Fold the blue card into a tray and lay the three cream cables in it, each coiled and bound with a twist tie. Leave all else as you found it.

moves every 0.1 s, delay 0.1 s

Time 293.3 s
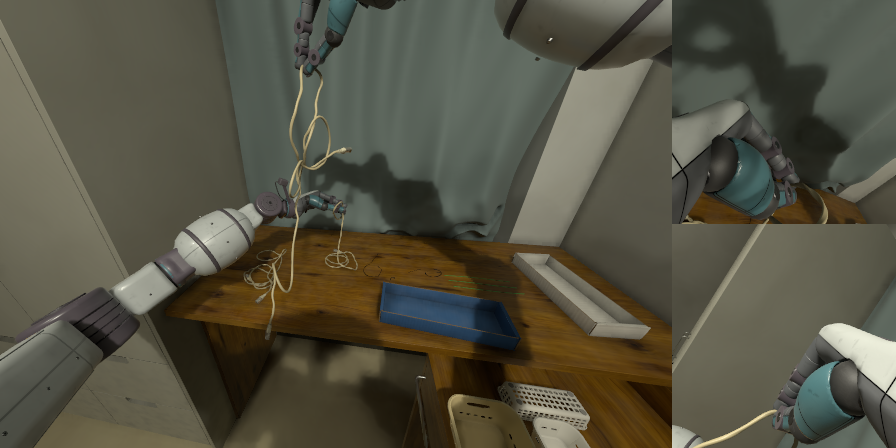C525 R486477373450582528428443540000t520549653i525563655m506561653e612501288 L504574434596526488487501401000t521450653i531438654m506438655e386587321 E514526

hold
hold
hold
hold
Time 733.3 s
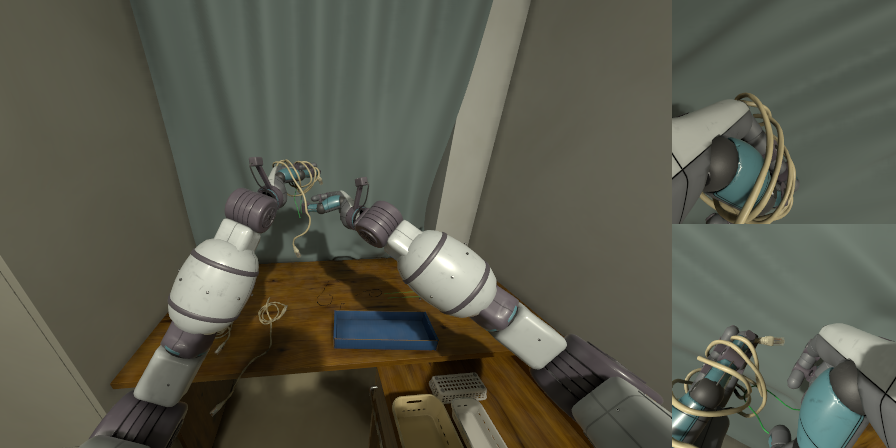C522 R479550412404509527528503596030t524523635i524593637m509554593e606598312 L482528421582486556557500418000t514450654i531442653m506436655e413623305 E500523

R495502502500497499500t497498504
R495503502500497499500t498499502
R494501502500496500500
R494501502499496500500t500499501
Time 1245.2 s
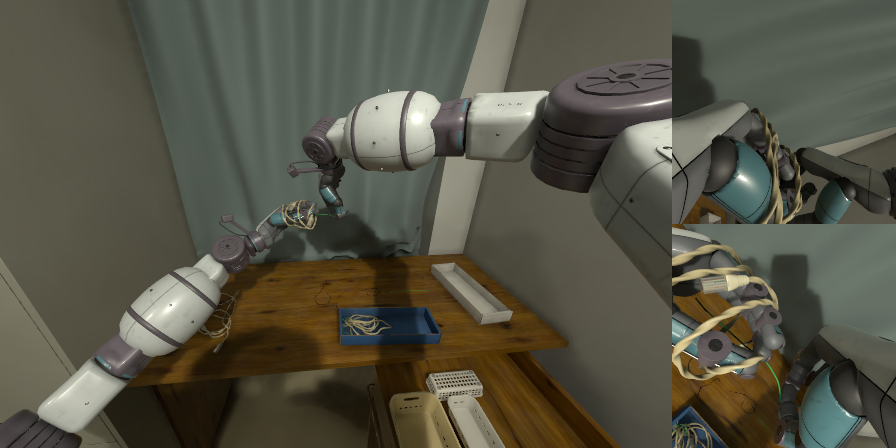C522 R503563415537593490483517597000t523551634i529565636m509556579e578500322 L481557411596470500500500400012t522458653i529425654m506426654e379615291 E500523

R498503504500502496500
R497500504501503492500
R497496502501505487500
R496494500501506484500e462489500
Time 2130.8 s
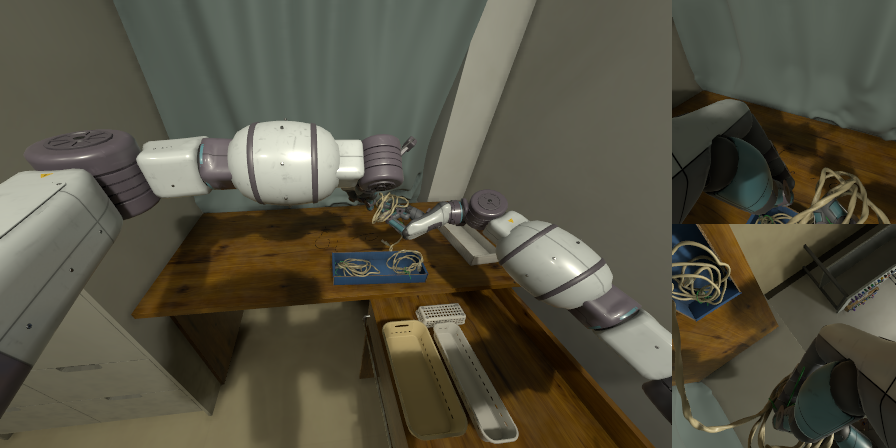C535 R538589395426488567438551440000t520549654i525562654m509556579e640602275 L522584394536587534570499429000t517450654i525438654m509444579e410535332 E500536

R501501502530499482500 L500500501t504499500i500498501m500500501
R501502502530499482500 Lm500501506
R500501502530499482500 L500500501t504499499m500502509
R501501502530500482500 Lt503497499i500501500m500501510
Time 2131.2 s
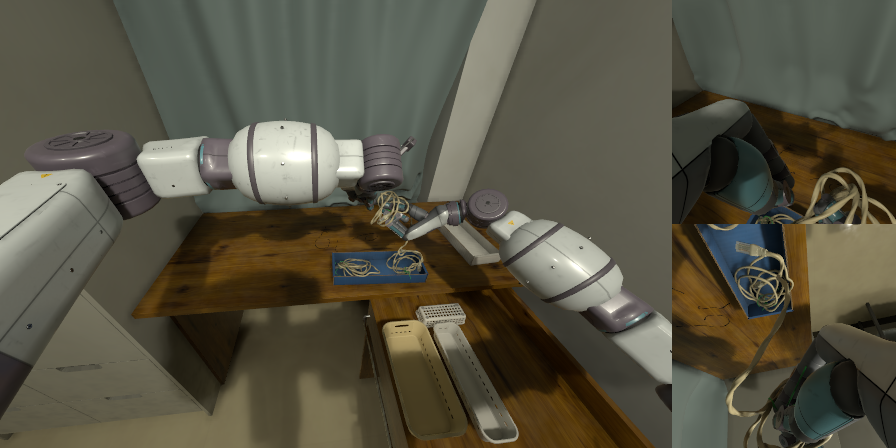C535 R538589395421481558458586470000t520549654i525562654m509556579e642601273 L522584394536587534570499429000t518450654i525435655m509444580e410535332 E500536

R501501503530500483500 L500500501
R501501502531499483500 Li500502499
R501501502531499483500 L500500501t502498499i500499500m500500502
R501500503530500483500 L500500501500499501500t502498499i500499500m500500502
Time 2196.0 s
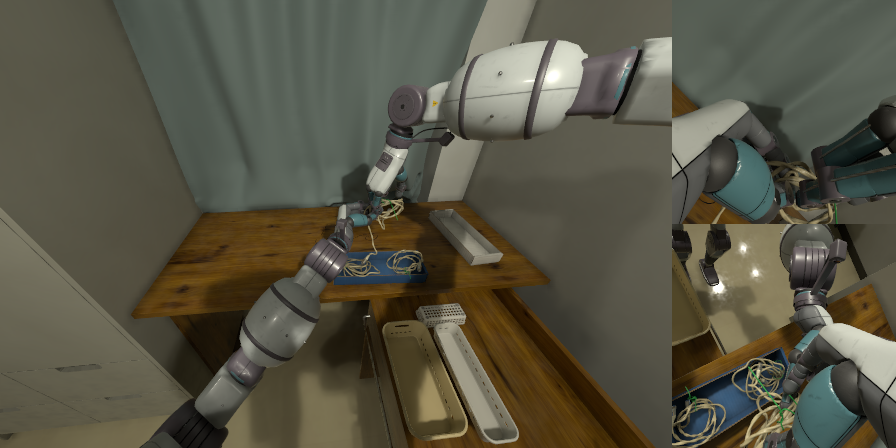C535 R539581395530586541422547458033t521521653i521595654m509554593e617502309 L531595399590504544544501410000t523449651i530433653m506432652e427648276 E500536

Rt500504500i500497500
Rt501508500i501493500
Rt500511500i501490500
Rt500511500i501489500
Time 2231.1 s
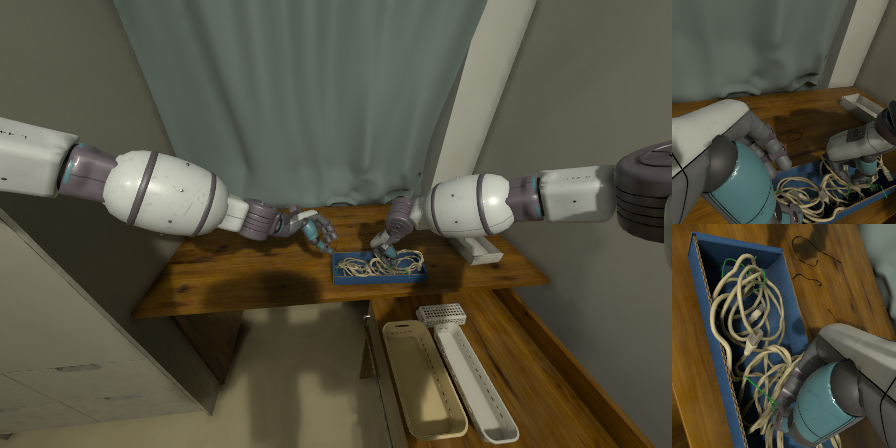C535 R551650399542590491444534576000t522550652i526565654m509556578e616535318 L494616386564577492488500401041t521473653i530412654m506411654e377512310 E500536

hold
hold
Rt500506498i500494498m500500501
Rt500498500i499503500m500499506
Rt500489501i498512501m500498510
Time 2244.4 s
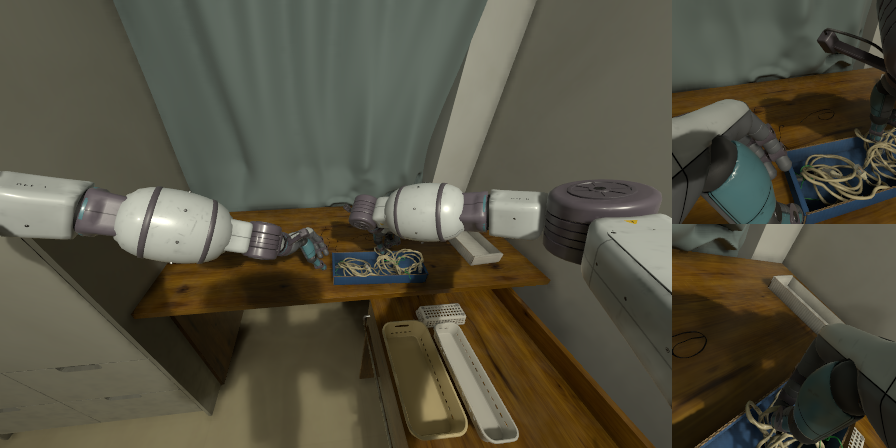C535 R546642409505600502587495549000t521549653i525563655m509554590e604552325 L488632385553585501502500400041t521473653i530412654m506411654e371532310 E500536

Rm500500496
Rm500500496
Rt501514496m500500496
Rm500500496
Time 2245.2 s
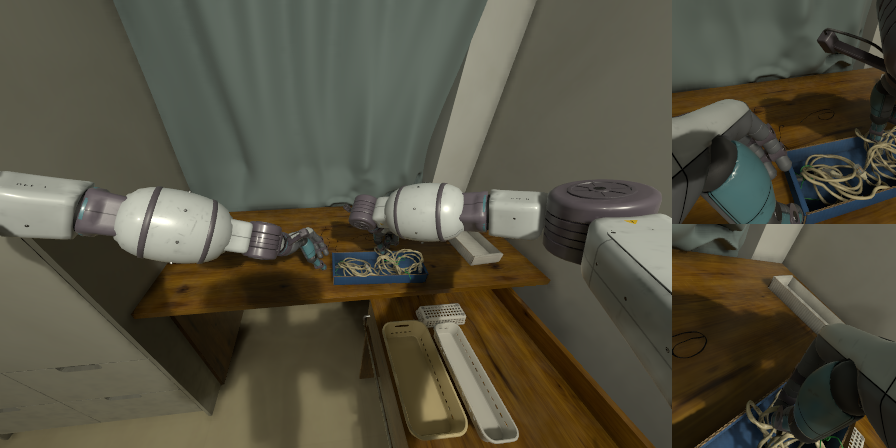C535 R546642409505600502587495549000t521549654i525564655m509554580e604552325 L488632385553585501502500400041t521473653i530412654m506411654e371531310 E500536

Rm500501499
Rm500501499
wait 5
R505502500
R510504499
R512505499500501500500
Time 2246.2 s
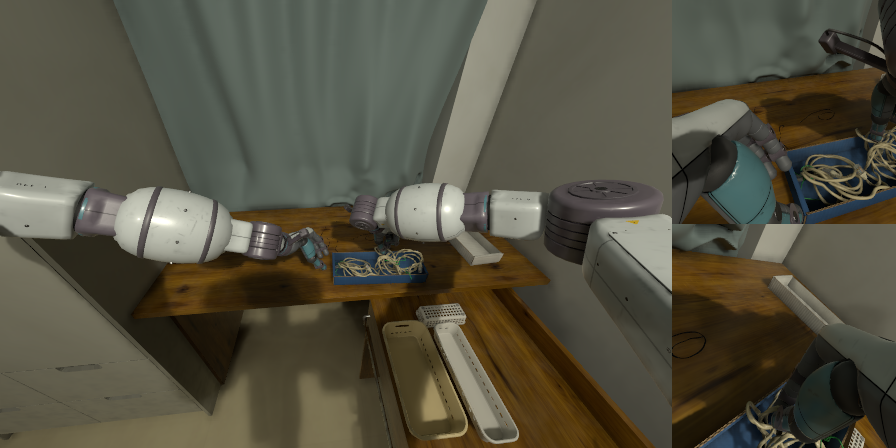C535 R547642409505600503587495549000t521549654i525564655m509556578e604552325 L488632385553585501502500400041t521473653i530412654m506411654e371531310 E500536

R511505499
R511505499500503500500
R510506499500506500500
R510507500500509500500
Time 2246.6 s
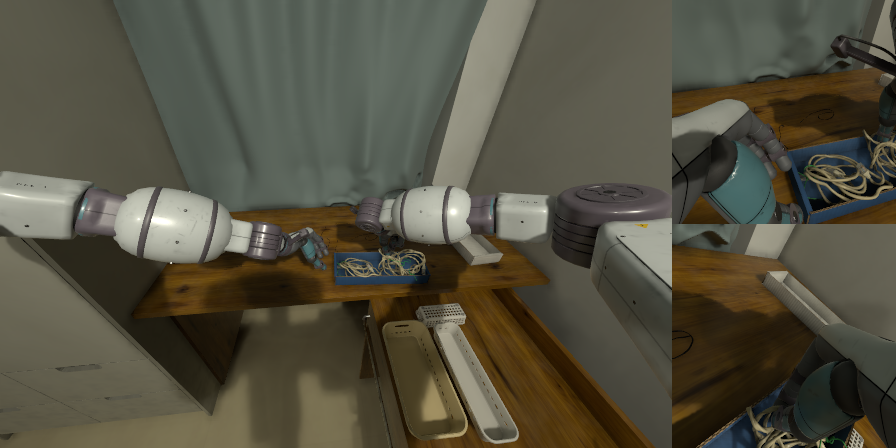C535 R552644409504600502589495546000t521549654i525564655m509556578e607553324 L488632385553585501502500400041t521473653i530412654m506411654e371532310 E500536

R509508500500511499500
R508509500500512499500
R507509500500511500500
R506510500500509500500
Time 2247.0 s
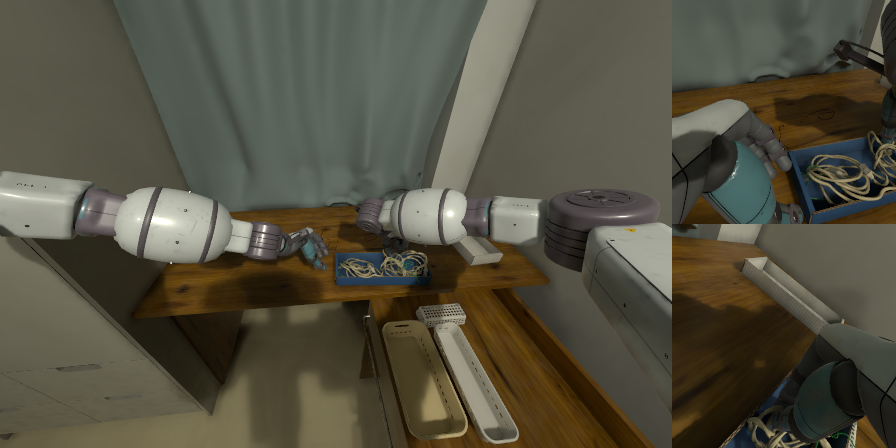C535 R556647409505600502595495532000t521549654i525564655m509556578e605556324 L488632385553585501502500400041t521473653i530412654m506411654e371532310 E500536

R505509500500507499500
R504509500500505499500
R503509500500502500500
R503510501
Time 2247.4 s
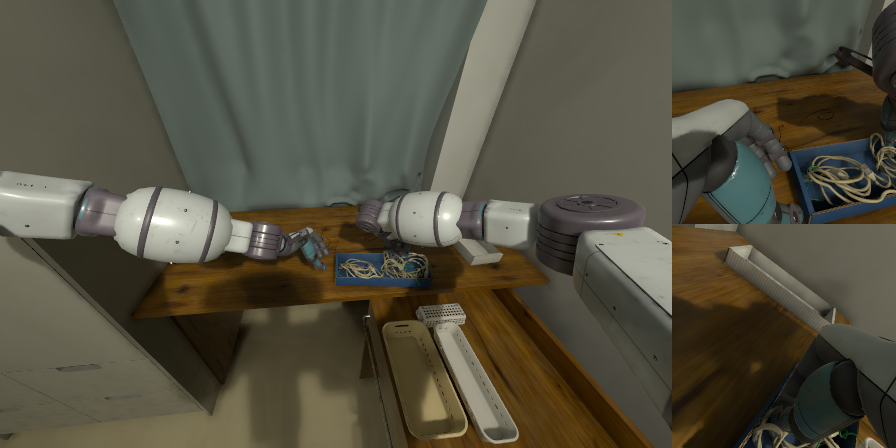C535 R557650409505600501597495523000t521549653i525564655m509556578e603558325 L488632385553585501502500400041t521473653i530412654m506411654e371531310 E500536

R503509501
R502507501
hold
hold
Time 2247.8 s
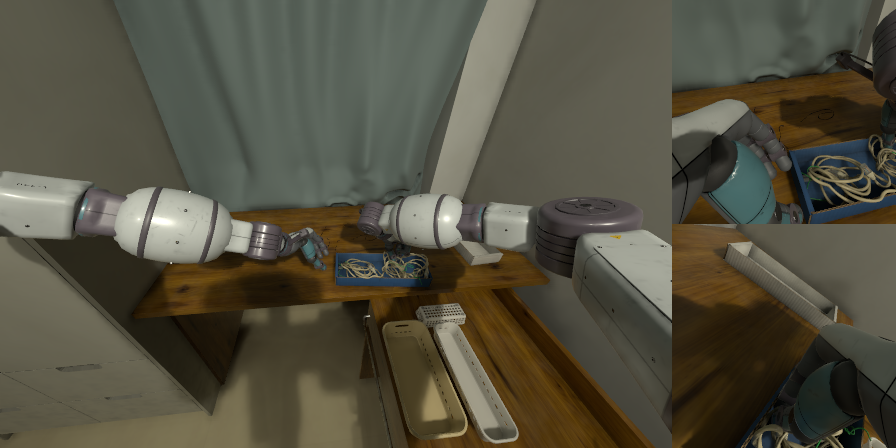C535 R558652409505600502597495523000t521549653i525563655m509556578e604560325 L488632385553585501502500400041t521473653i530412654m506411654e371532310 E500536

R500504500t502513496
Rt501508497i501493498m500499503
Rt501498499i500504500m500498509
Rt500491500i498512501m500499508
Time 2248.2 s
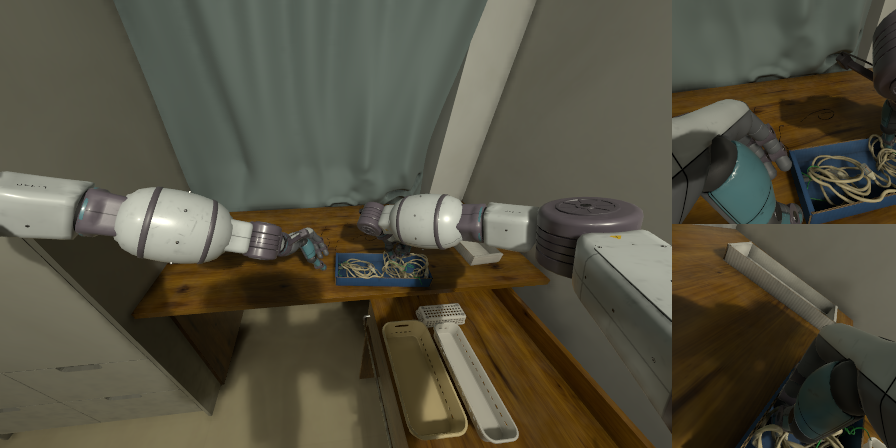C535 R558652409505600502597495523000t521549653i525564655m509555580e604560325 L488632385553585501502500400041t521473653i530412654m506411654e371532310 E500536

Rt500490500i498515500m500498510
Rt501490500i498518499m499500507
Rt500491501i498515499
Ri499511500m500501502
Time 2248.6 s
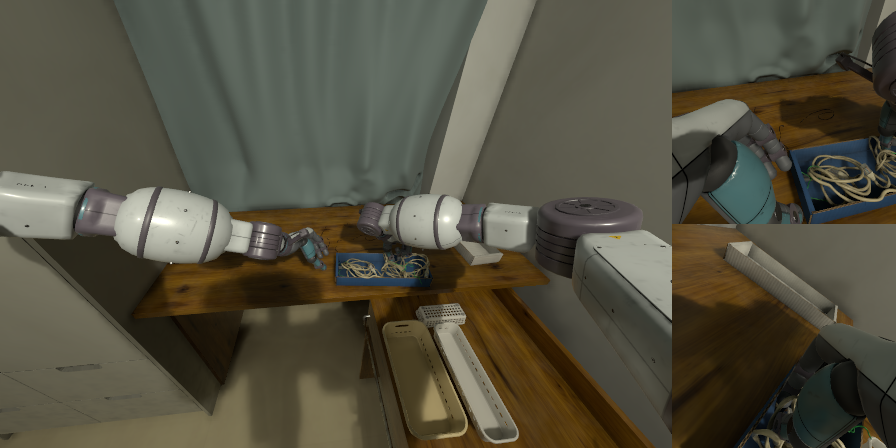C535 R558652409505600502597495523000t522543652i524573654m509553591e604560325 L488632385553585501502500400041t521473653i530412654m506411654e371532310 E500536

Rt500497500
Rt500505499i500498500m500500499
R500502500t500510498i501491499m500499496
Rt500512497i501489498
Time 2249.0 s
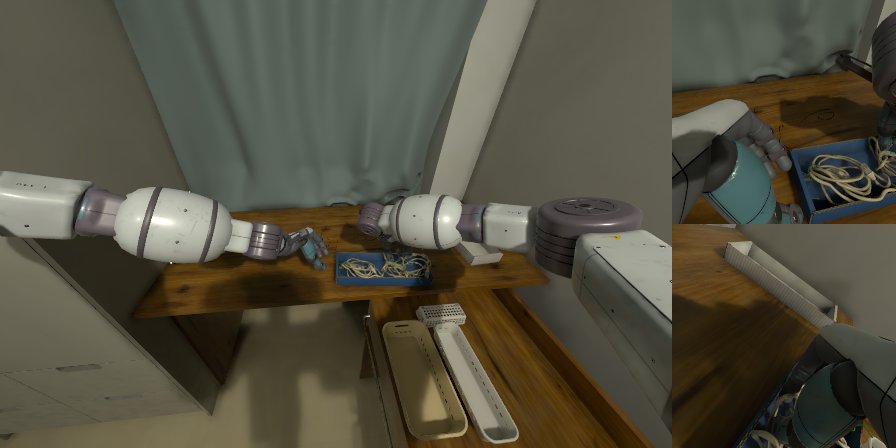C535 R558653409505600501597495523007t522540652i523580654m509554592e603560325 L488632385553585501502500400041t521473653i530412654m506411654e371531310 E500536

Rt500509498i501491498m500500496
R500501500m500500496
Rm500500496
Ri500498500m500500496
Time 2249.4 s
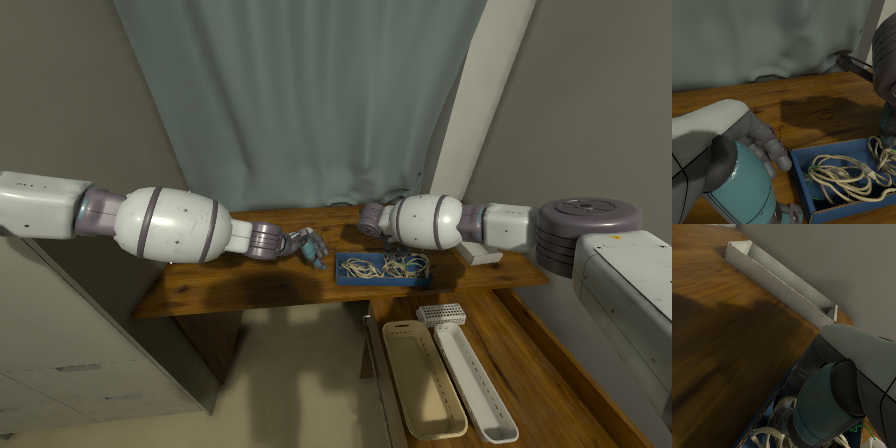C535 R559653409505600501597495523000t523550650i525571652m509554587e604560325 L488632385553585501502500400041t521473653i530412654m506411654e371531310 E500536

R500501499t499502500i500498500m500500496
Rm500500496
R500500499m500500496
R500497499t499499501i500501501m500501497
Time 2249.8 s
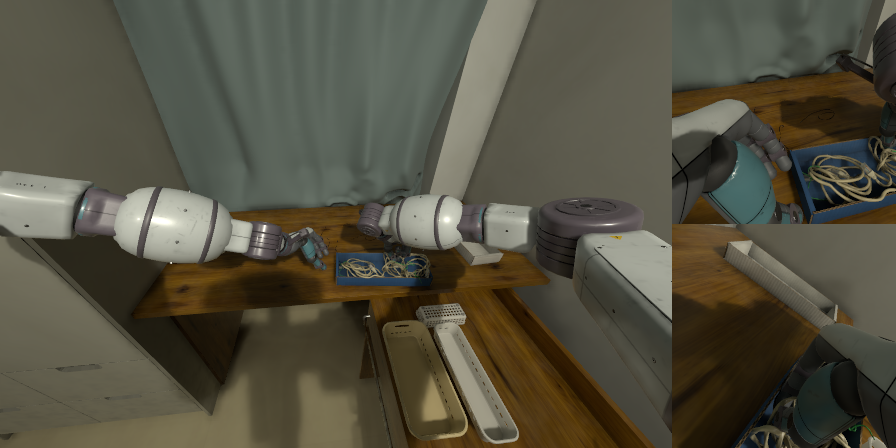C535 R558653408505600501597495523000t523551651i525569652m509554582e604560325 L488632385553585501502500400041t521473653i530412654m506411654e371531310 E500536

R500494499t498498501i499502501
R500493499t498496501i499504501m500501501
R500493499m500500503
R500493499t498490502i499504502m500499511
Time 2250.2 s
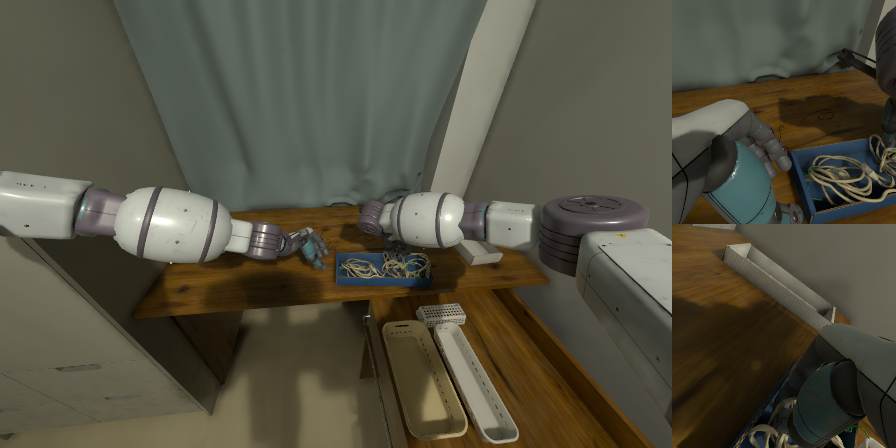C535 R558651408505600502597495523000t523549652i524571653m509555580e604559325 L488632385553585501502500400041t521473653i530412654m506411654e371531310 E500536

R500492500t499489501i500503501
R501491499t499490501i500502501
R501490499i500501500m500500503
R500489499t500500501m500501503
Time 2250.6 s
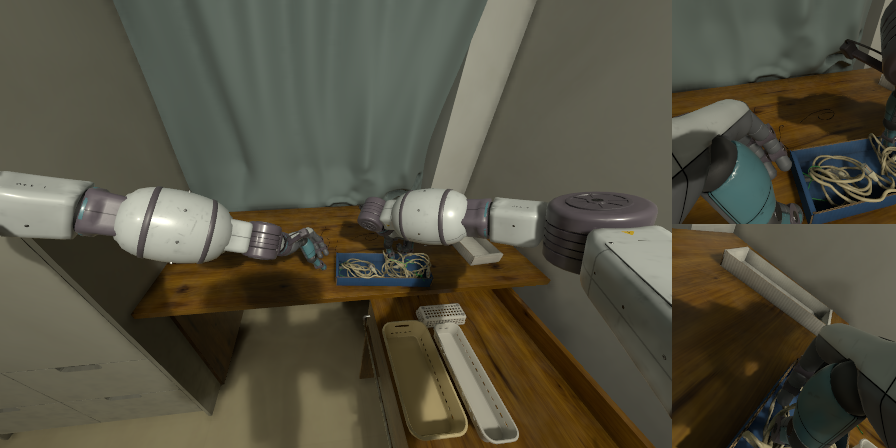C535 R559647408505600501597495523007t521538653i524576655m509554590e605557324 L488632385553585501502500400041t521473653i530412654m506411654e371531310 E500536

R500489500t500502500
R500488500
R500488499t501503499
R500487499
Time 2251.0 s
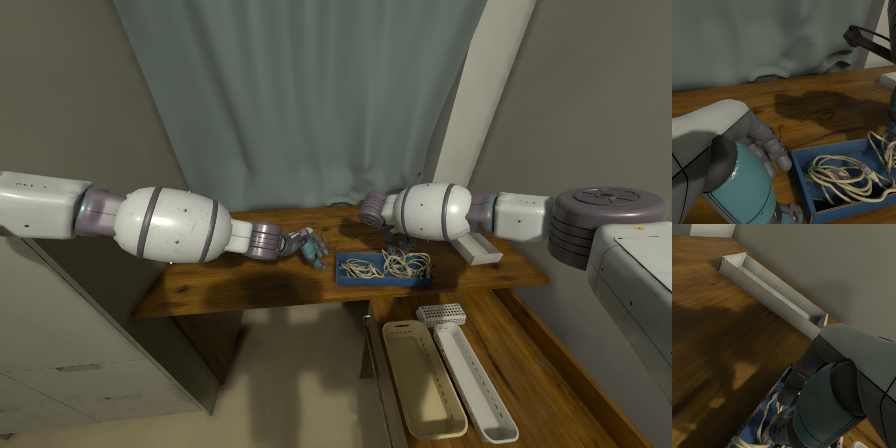C535 R559642408505600502597495523007t521538654i524576655m509554593e607554324 L488632385553585501502500400041t521473653i530412654m506411654e371531310 E500536

R501487499t500501500
R501486499
R501488498
R500493499
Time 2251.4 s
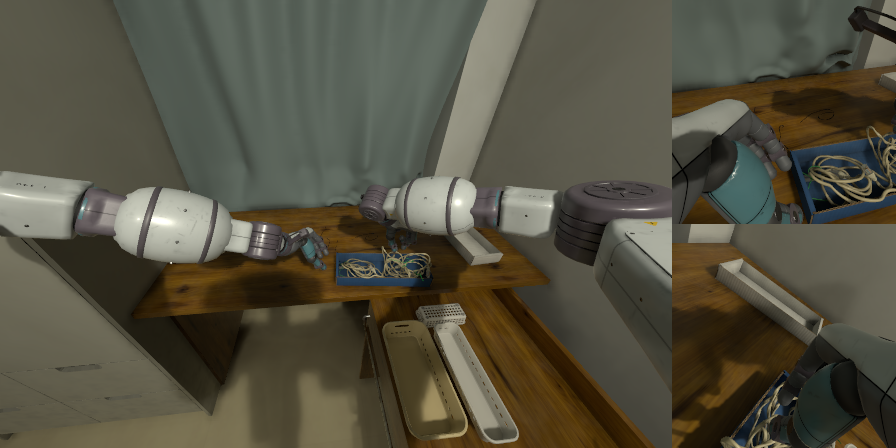C535 R559636407505600502597495523005t521540653i524576655m509555593e608552323 L488632385553585501502500400041t521473653i530412654m506411654e370531310 E500536

R500498500
hold
R500500500
R499500500t500498500i500502500
R493500503500501500500
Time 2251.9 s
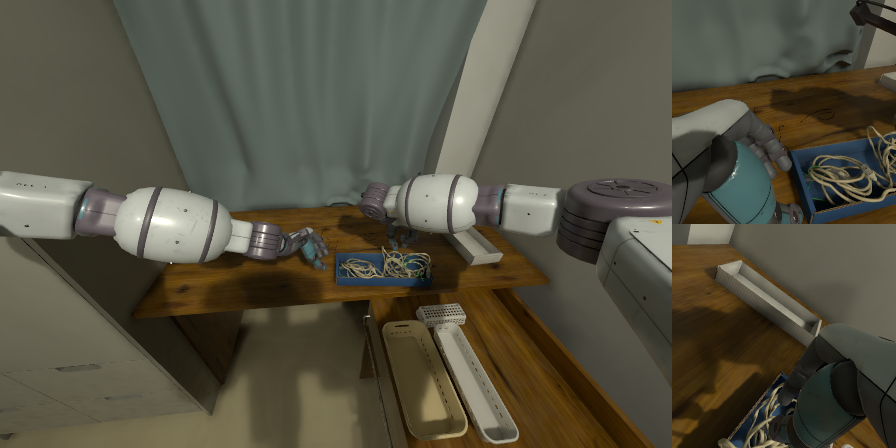C535 R559635407505600501597495523005t521540653i524576655m509555593e608551323 L488632385553585501502500400041t521473653i530412654m506411654e371531310 E500536

R486500507500503500500t500498500
R481500509500504500500
R481500510500503500500
R483501509500503500500
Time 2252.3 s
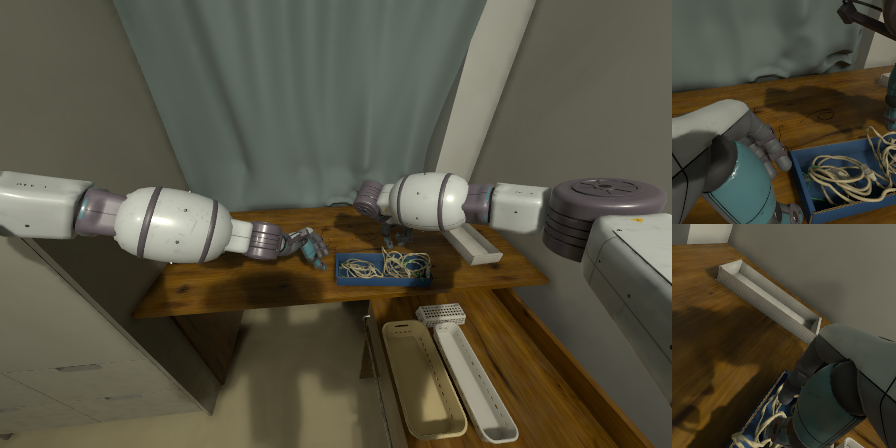C535 R554635409505600501598495520008t521538653i524578655m509555593e603552326 L488632385553585501502500400041t521473653i530412654m506411654e370531310 E500536

R486502507
R489503505500502500500
R491504504
R493506503500501500500
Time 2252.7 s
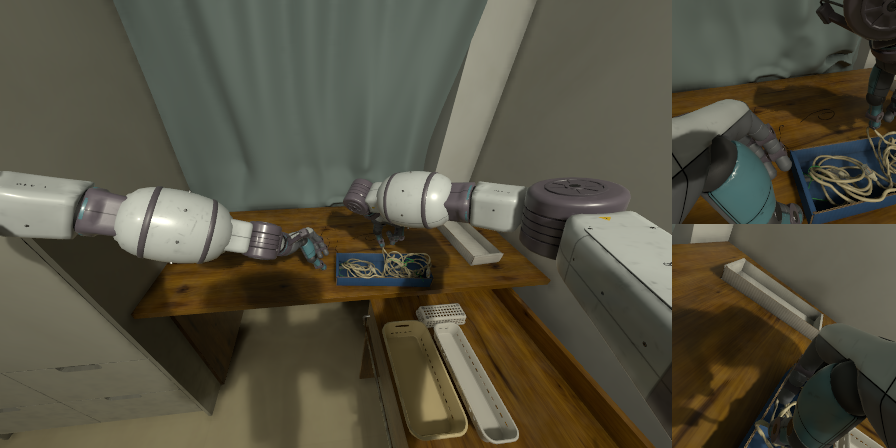C535 R548635412505600501599495516008t521538653i524578655m509555593e596553329 L488632385553585501502500400041t521473653i530412654m506411654e371531310 E500536

R496507502
R498508501
R500508500
R500509500
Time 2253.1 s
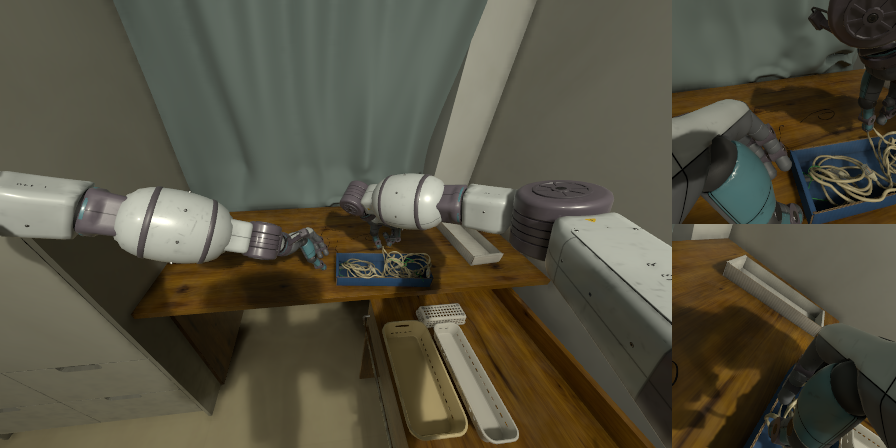C535 R546638413505600500599495515008t521538653i524578655m509555593e593555330 L488632385553585501502500400041t521473653i530412654m506411654e371531310 E500536

R500509500
R500510500
R500509500
hold
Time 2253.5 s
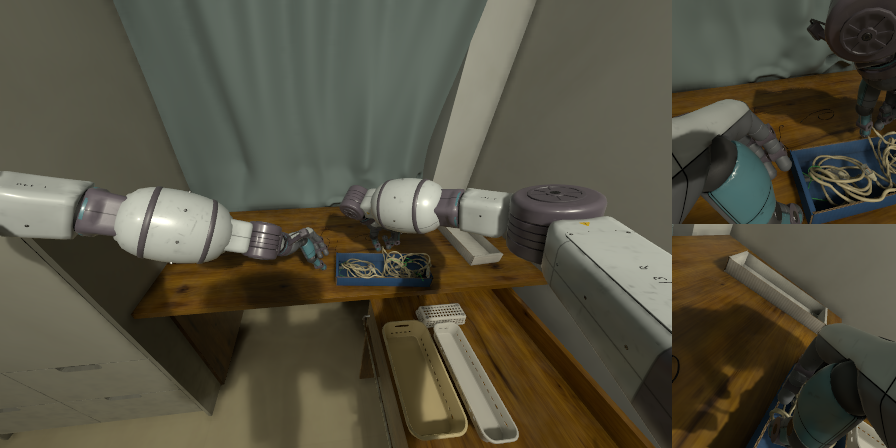C535 R546642413505600500599495515008t521538653i524578655m509555593e592557330 L488632385553585501502500400041t521473653i530412654m506411654e371531310 E500536

hold
R500500500t500502500i500499500
Rt500506500i500496500
hold
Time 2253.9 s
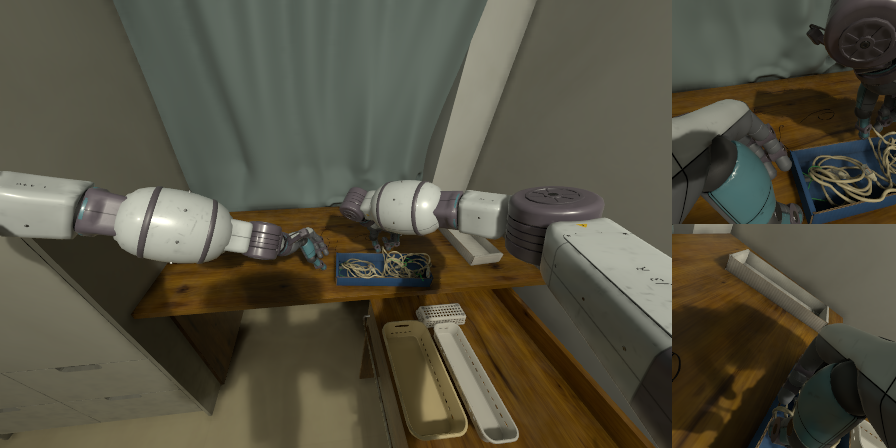C535 R546643413505600501599495515008t521538653i524578655m509555593e592557330 L488632385553585501502500400041t521473653i530412654m506411654e371531310 E500536

Rt500505500i500495500
Rt500505500i500495500
Rt500505500i501495500
Rt500505500i501495500
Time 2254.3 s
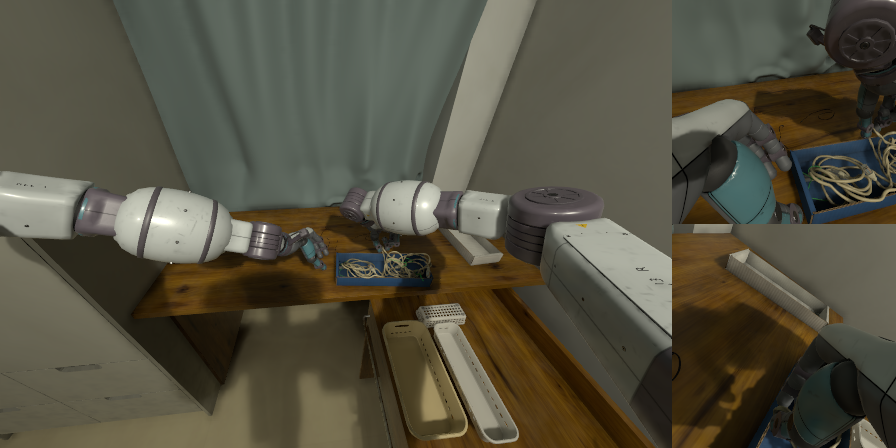C535 R546643413505600501599495515000t521545653i524573655m509555593e592557330 L488632385553585501502500400041t521473653i530412654m506411654e371531310 E500536

Rt500505500i501495500
Rt500505500i500495500
Rt500505500i501495500
Rt500507500i501494499
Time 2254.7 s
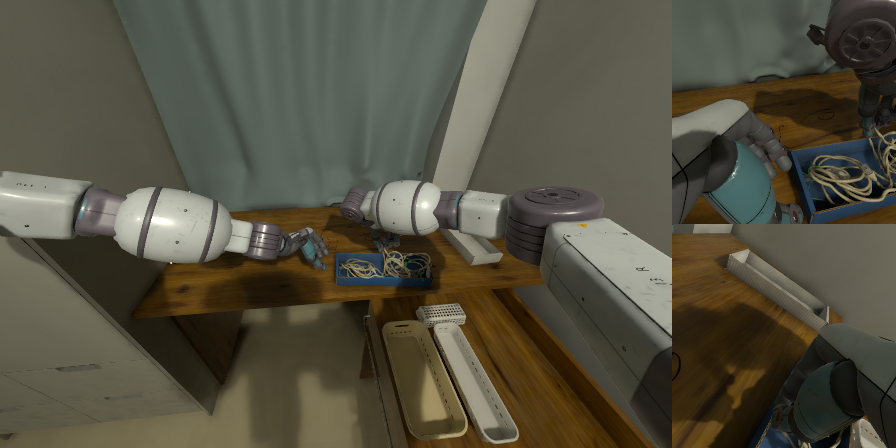C535 R546643413505600501599495515000t521549654i525568656m509555593e592557330 L488632385553585501502500400041t521473653i530412654m506411654e371531310 E500536

R500500500t500504499i500497499
Rt500510497i501491498m500500498
Rt501515495i502485495m500499496
Rt502518494i503484494
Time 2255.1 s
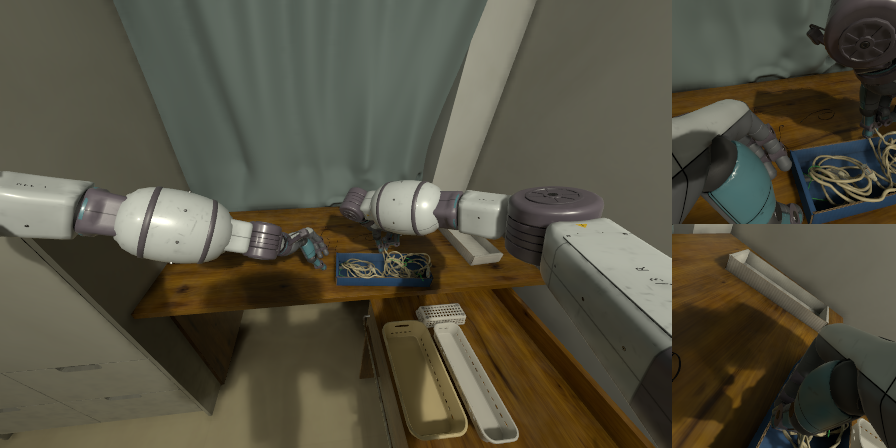C535 R546643413505600501599495515000t521549655i525566656m509555593e592557330 L488632385553585501502500400041t521473653i530412654m506411654e371532310 E500536

Rt501517494m500500496
Rm500500496
Rt501516495m500500496
Rm500500496
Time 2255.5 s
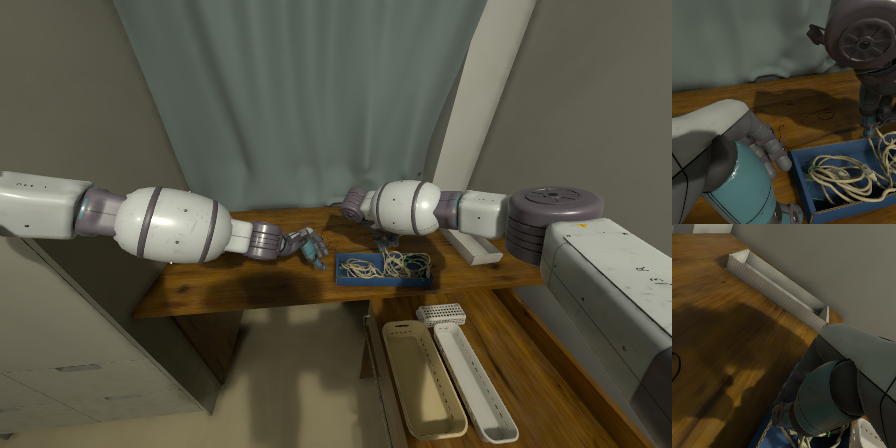C535 R546643413505600501599495515000t521551654i525566656m509554587e592557330 L488632385553585501502500400041t521473653i530412654m506411654e371532310 E500536

Rm500500496
Rm500500496
Rm500500496
Rm500501497
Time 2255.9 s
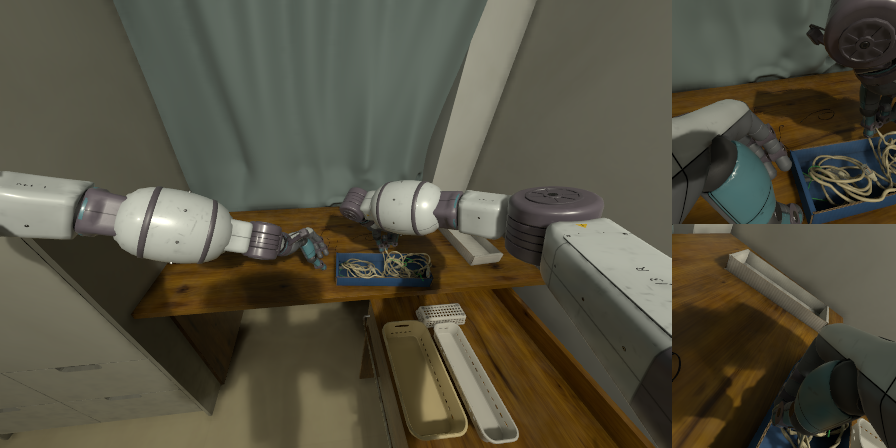C535 R546643413505600501599495515000t521552654i525567656m509554582e592557330 L488632385553585501502500400041t521473653i530412654m506411654e371531310 E500536

Rm500501498
Rm500502498
R500500499m500501499
R497501497
R495501494
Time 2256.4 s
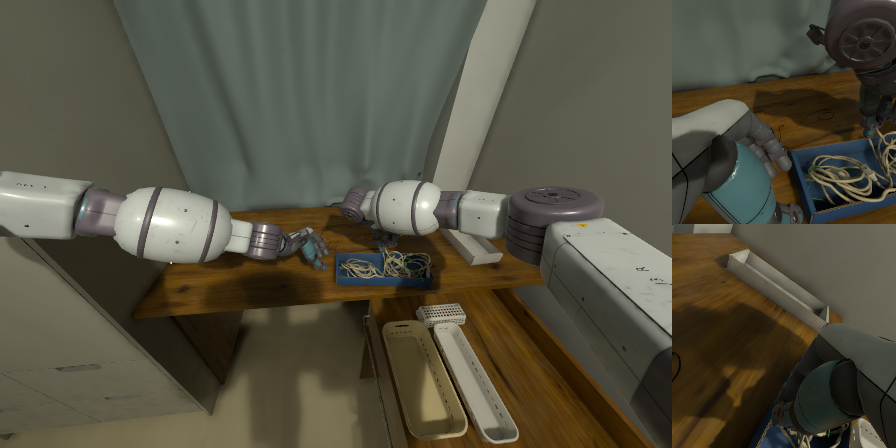C535 R546643413505600501599495515000t521552654i525567656m509556579e592557330 L488632385553585501502500400041t521473653i530412654m506411654e371532310 E500536

R493501492
R493501492
R493502492500498500500
R494503493500496500500
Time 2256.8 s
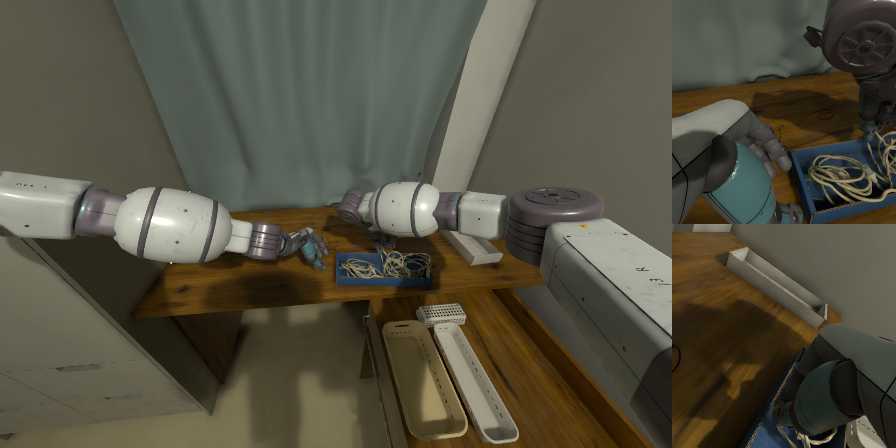C535 R543644410505600501599495515000t521552654i525567656m509556579e592558330 L488632385553585501502500400041t521473653i530412654m506411654e371531310 E500536

R495504494500493500500
R495505496500491500500
R495506497500488500500
R496506497500485500500
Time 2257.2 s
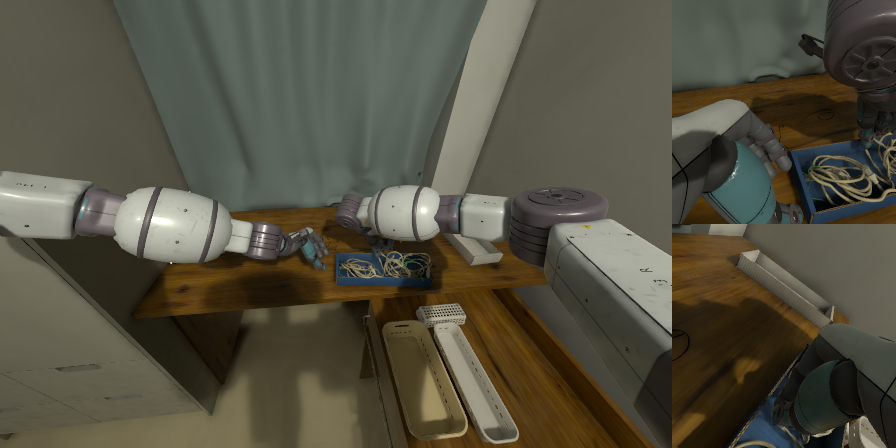C535 R541645408505600501597495523000t521552654i525567656m509556579e593558329 L488632385553585501502500400041t521473653i530412654m506411654e371531310 E500536

R497507498500484500500
R497508499500484500500
R496508499500485501500
R497507499500486501500
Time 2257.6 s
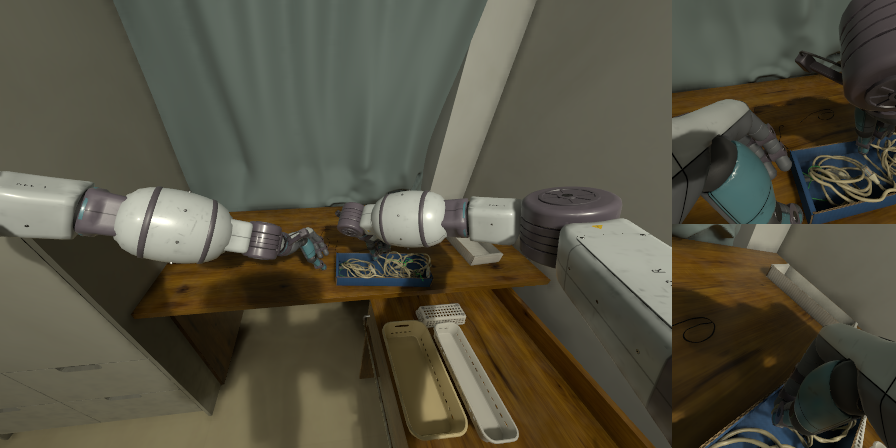C535 R539648407505600502589494545000t521552654i525567656m509556579e597557328 L488632385553585501502500400041t521473653i530412654m506411654e370532310 E500536

R498508499500489500500
R498508499500491500500e504498499
R498508500500494501500
R499508501500497501500
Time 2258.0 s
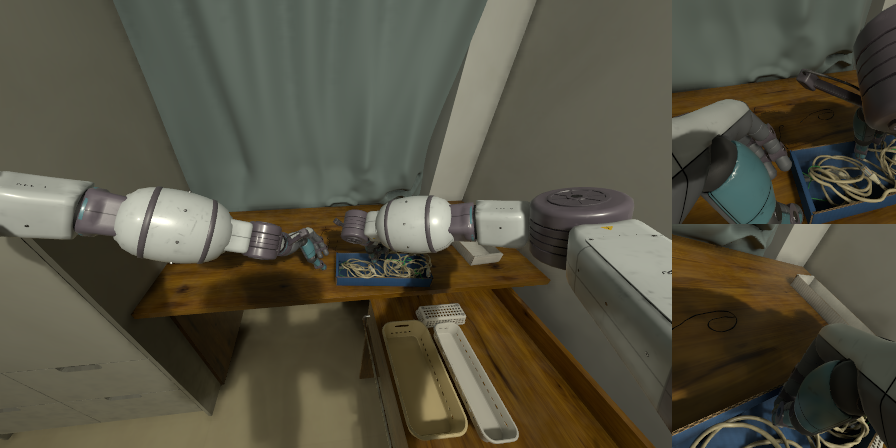C535 R538651407505600503580494560000t521552654i525567656m509556579e600556327 L488632385553585501502500400041t521473653i530412654m506411654e370531310 E500536

R499508500
R500508500500499500500
R500508500
R500508500
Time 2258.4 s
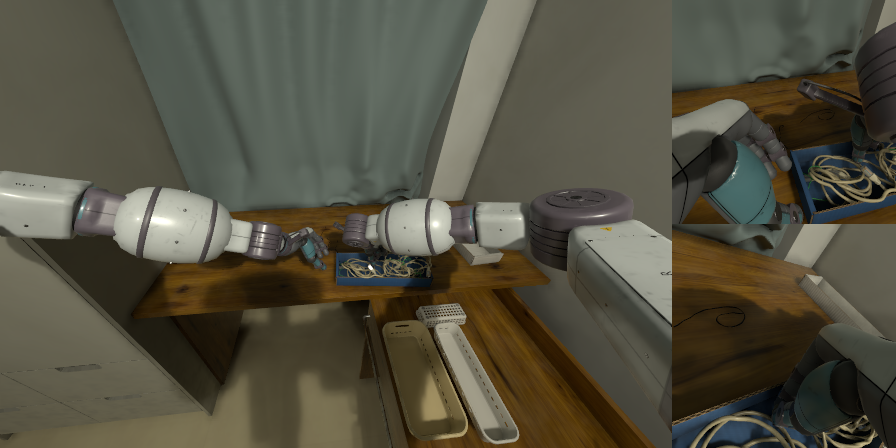C535 R537654407504600503578495562000t521552654i525567656m509556579e600557327 L488632384553585501502500400041t521473653i530412654m506411654e370531310 E500536

R500506501
R500505501
hold
hold
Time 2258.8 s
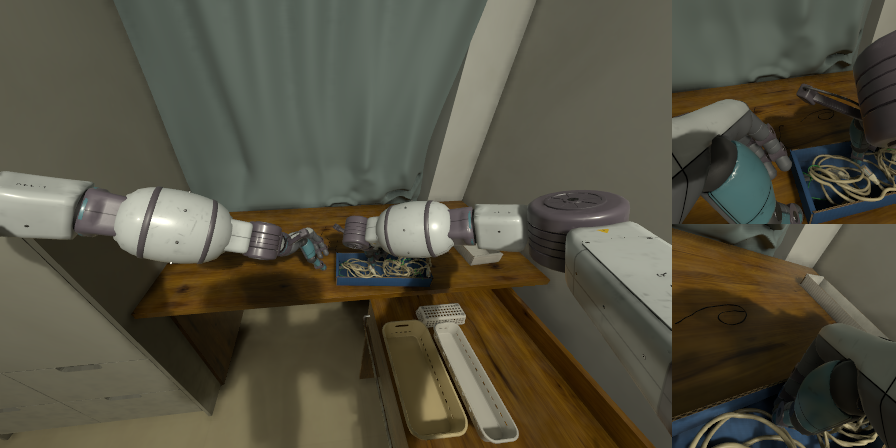C535 R537655407504600504578495562000t521552654i525567656m509556579e600558327 L488632385553585501502500400041t521473653i530412654m506411654e371532310 E500536

hold
Rt502513495i502486495m500500501
Rt501503498i500495498m500499506
R501504501t501492499i499505499m500501509
Rt501489499i499511500m500499512
Rt501488500i499511500m500499509
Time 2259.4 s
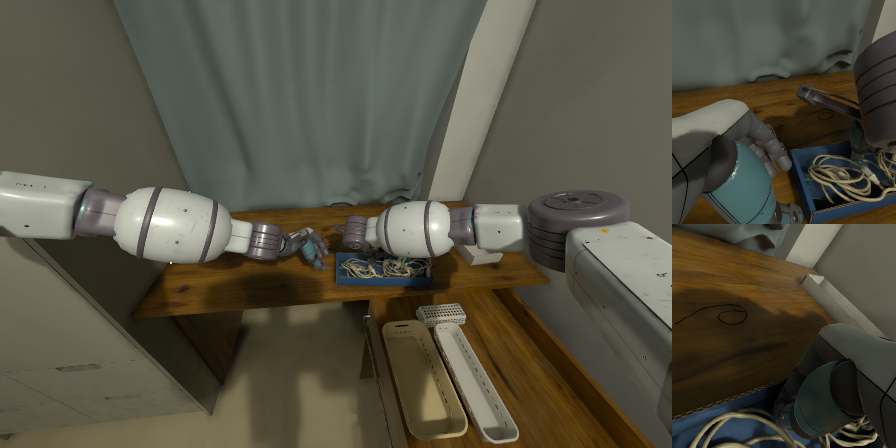C535 R537656407504600503578495563000t521551653i525566655m509555584e600558327 L488632385553585501502500400041t521473653i530412654m506411654e371532310 E500536

Rt500487501i499511500
Rt499487502
Rt499487502i499508501
Rt499488503i499508502
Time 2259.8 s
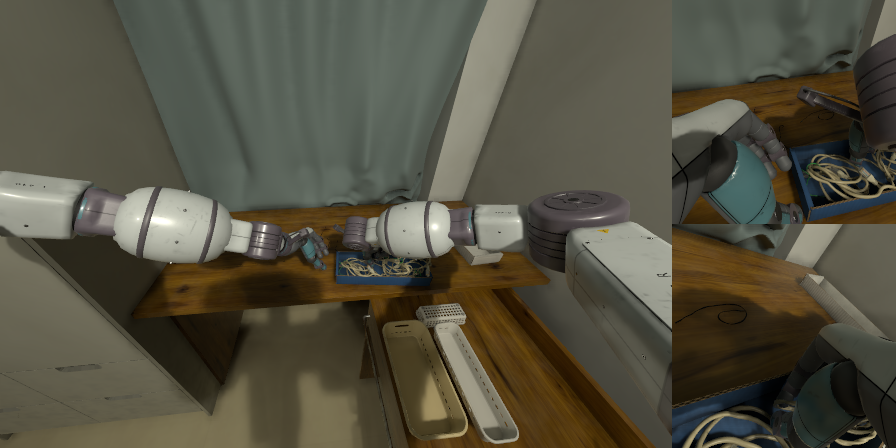C535 R537656407504600504578494563000t522545651i524573653m509554593e600558327 L488632385553585501502500400041t521473653i530412654m506411654e371531310 E500536

R501503501t498488503
Rt498488503
Rt498488503i499506502
R501504500t498488503
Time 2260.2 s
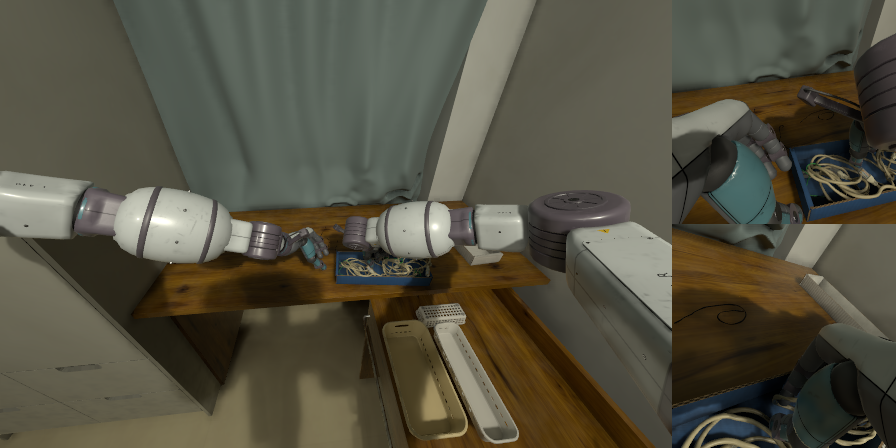C535 R538656407504600504578494562002t522543652i524576654m509554593e600558327 L488632385553585501502500400041t521473653i530412654m506411654e371531310 E500536

Rt498487503
R501504500
R501504500t497487502i500503500
hold
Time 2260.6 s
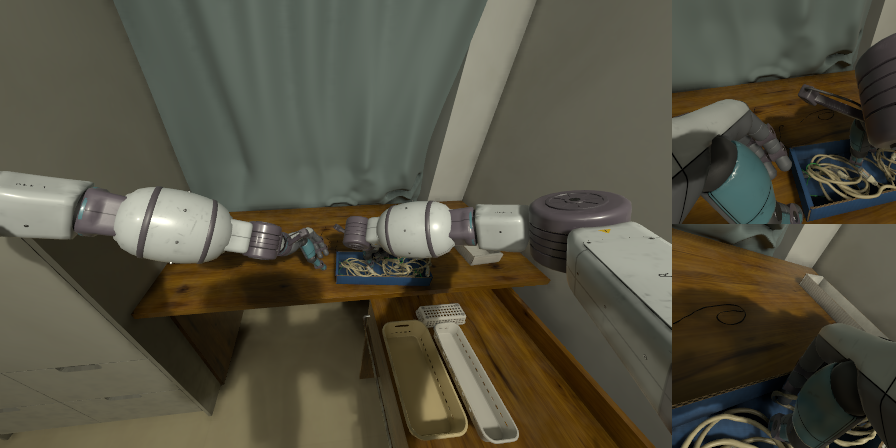C535 R538655407504600504578494562004t523542653i523578656m509554593e600558327 L488632385553585501502500400041t521473653i530412654m506411654e371531310 E500536

R501504499t496487502i499502500
R501502499t496487503
R501499500
R500497500t496488502i500501500
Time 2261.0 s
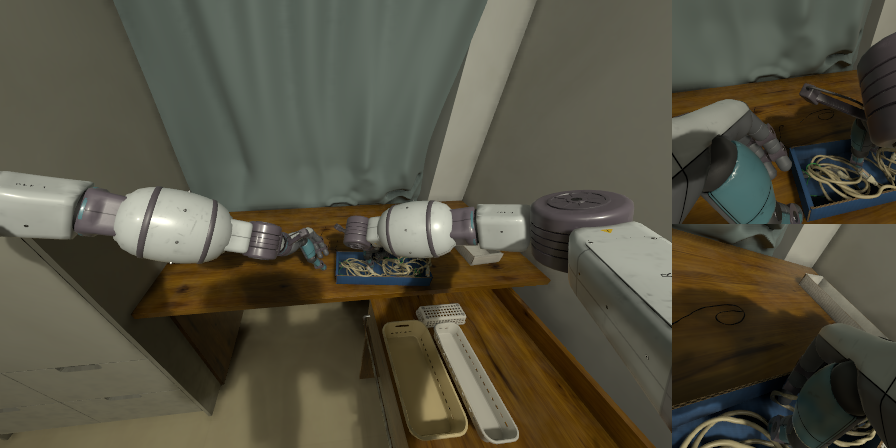C535 R538655407504600504578495562006t522539654i523577655m509554593e601557326 L488632384553585501502500400041t521473653i530412654m506411654e371531310 E500536

R500495500t496491501
R500492500t498496500
R500491500t499501500i500500501
R499492500t502509499i500499500
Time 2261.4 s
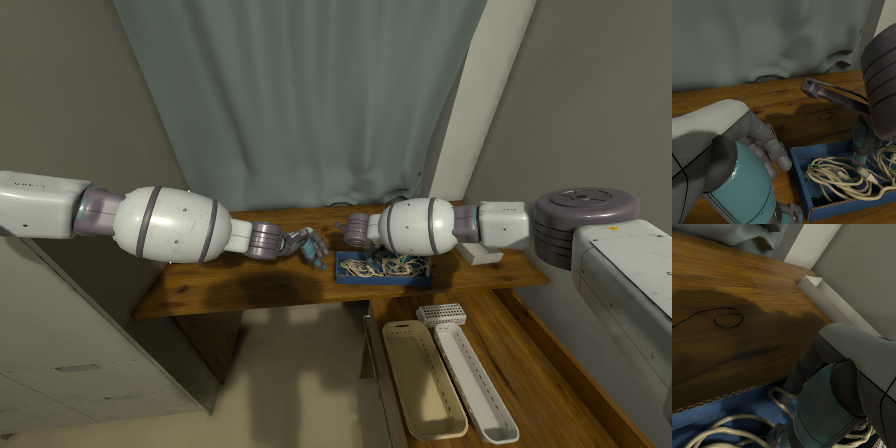C535 R538653406504600503578495562016t518530655i523578655m509554593e601556326 L488632384553585501502500400041t521473653i530412654m506411654e370531310 E500536

R500492500t502510498i500497499
R500491501t502509498i500497499
R500491500
R500490500t501502500
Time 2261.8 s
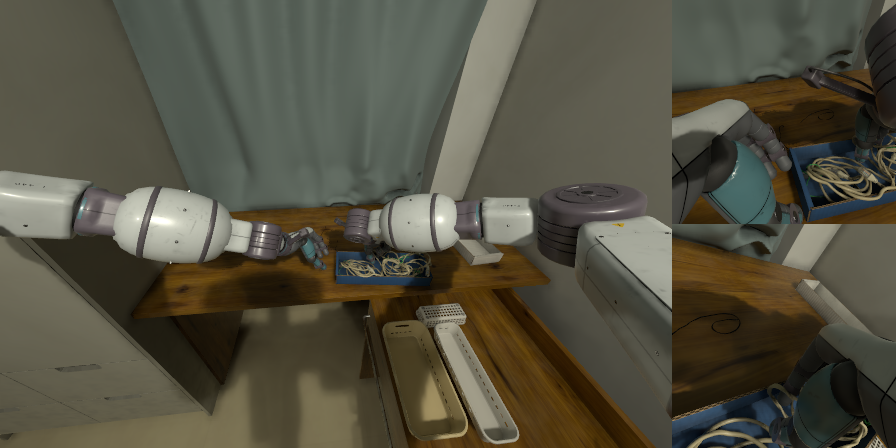C535 R538649407504600503578495562005t520539653i524576655m509554593e602554326 L488632384553585501502500400041t521473653i530412654m506411654e370531310 E500536

R501489500
R501489500
R501488499
R501487499
